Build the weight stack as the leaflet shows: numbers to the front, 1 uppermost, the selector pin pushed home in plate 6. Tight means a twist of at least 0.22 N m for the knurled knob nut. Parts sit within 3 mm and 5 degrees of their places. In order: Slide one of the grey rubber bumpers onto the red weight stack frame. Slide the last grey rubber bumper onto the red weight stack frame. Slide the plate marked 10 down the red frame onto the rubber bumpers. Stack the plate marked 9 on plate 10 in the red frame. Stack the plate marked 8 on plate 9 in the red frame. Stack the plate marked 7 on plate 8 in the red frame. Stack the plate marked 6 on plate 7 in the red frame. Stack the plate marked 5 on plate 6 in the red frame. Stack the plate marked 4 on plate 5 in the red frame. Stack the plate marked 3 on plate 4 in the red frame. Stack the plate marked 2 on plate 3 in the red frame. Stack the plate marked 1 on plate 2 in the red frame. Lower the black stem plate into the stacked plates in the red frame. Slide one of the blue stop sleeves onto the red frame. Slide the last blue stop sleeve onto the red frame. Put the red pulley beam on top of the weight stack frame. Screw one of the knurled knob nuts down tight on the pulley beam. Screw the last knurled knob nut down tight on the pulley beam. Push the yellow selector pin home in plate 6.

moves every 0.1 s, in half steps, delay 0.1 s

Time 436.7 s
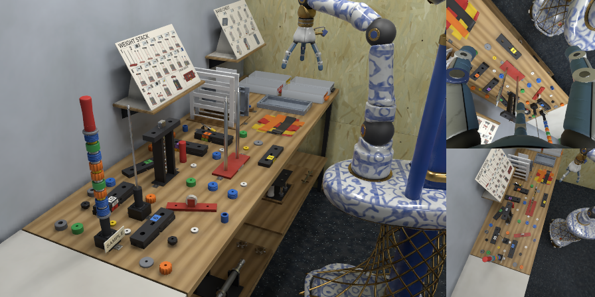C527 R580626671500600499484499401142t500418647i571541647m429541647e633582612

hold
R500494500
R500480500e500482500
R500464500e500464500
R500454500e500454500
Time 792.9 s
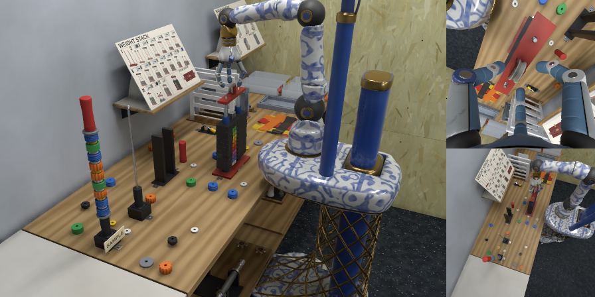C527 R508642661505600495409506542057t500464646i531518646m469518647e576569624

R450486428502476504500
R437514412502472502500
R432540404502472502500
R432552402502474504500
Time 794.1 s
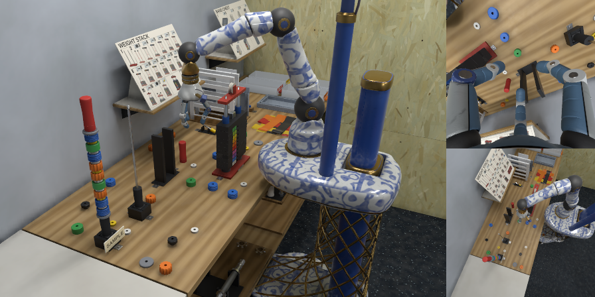C527 R472664605501600501400501495058t500463646i532519646m468519647e548575618

R482578391
R482578393
R482578393
R484578394
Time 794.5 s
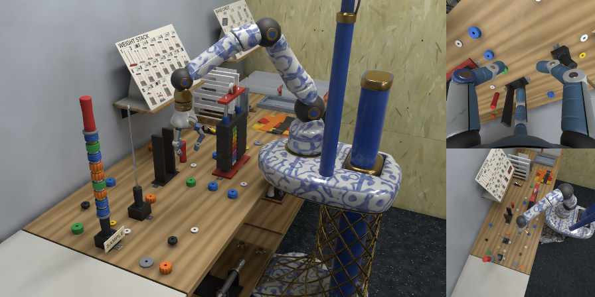C527 R468678585501600500400501494058t500463646i532519646m468519647e536583610

R484578394
R484578392
R482578393
R482578395
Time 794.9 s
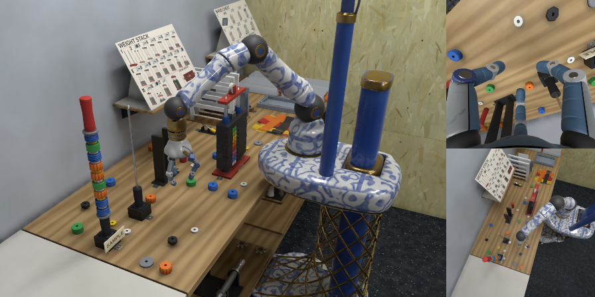C527 R465694562501600501400501494058t500463646i532519646m468519647e525595597

R483578398
R484580406
R488576428498498504500
R492572449
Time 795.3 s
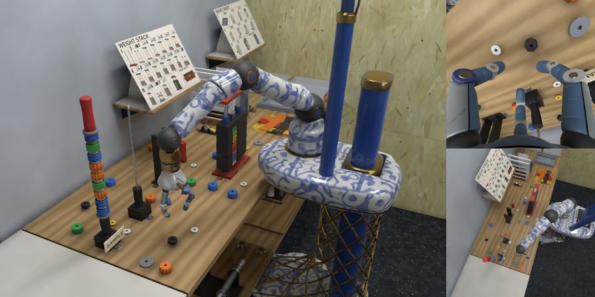C527 R461712538501600501400501494058t500463646i532519646m468519647e517613583

R495556471498500502500
R495542489
R498522500
hold
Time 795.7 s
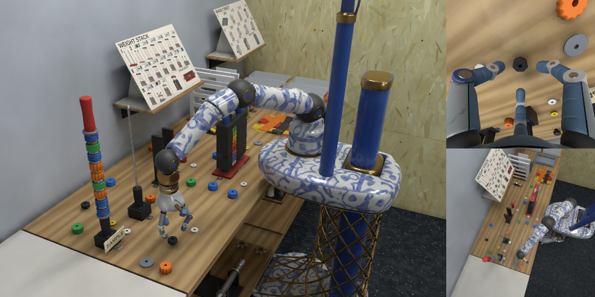C527 R460725530501600500400501493058t500463646i532519646m468519647e515624577

hold
hold
R500506502t500504500i496498500m504498500
R500514502t500506499i493496498m508496498
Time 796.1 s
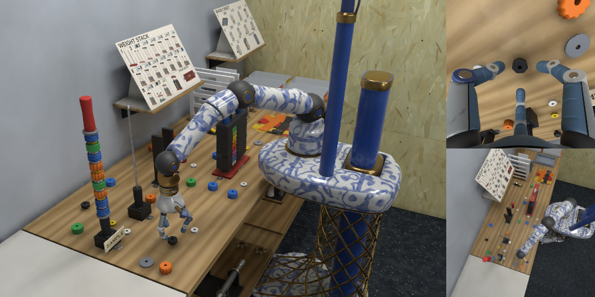C527 R460726530500600500400500493058t500463646i532519646m468519647e515624577

R500524502t500501500i499499500m501499500
R502530502t500503499i497498499m504498499
R502532502t500510497i488493496m512493496
R502532502t500501500i498499500m502499500
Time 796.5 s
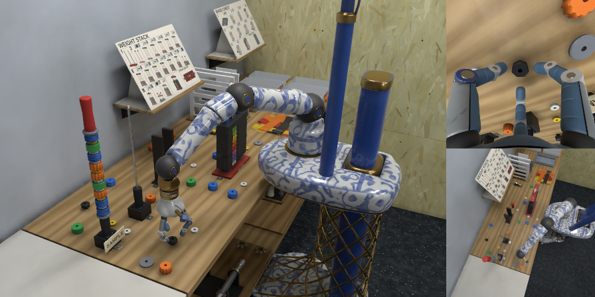C527 R460730531500600500400500493049t500467646i528516646m472516646e514627577

R500526500t500506499i492495498m508495498
R500518500t500495502i507504503m493504503
hold
Rm493504502
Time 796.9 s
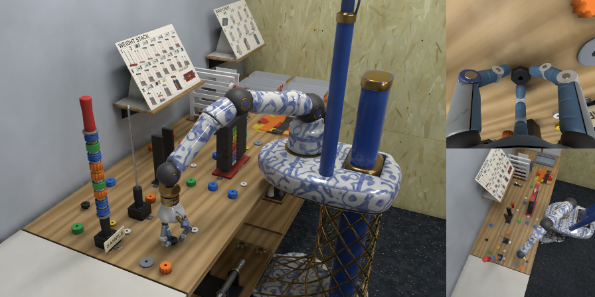C527 R460736531500600500400500493035t500473645i521512645m479512645e513630576

hold
hold
Rt500502500i497498500m503498500
Rt500508500i492496500m508495500
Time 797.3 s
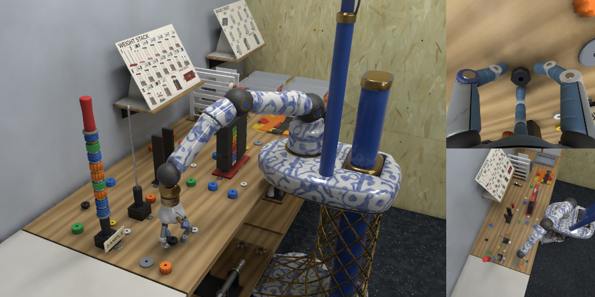C527 R460736531500600500400500493048t500468646i528516647m472516647e513630576

Rt500511500i489494500m511494500
Rt500511500i489494500m511494500
Rt500502500i497498499m503498499
R500500500t500505497i492495495m508495495
